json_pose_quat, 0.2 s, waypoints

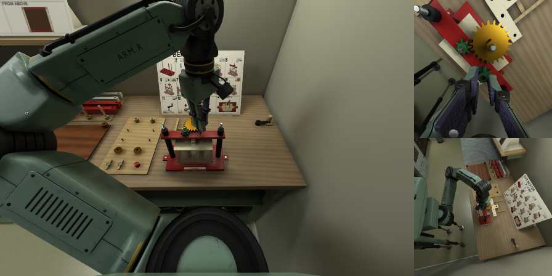R 547 15 199, 0 0 -100, 76 -65 0, 13. Base. Head 0 48. Camera 235 0 474, 67 0 -74, 0 -100 0
{"arm": {"position": [0.547, 0.015, 0.199], "rotation": [0.002, 0.908, 0.420, -0.001], "gripper": 0.013}, "base": [0.000, 0.000, 0.000], "head": [-0.001, 0.839]}

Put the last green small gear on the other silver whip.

{"arm": {"position": [0.546, 0.015, 0.195], "gripper": 0.000}, "head": [0.000, 0.839]}
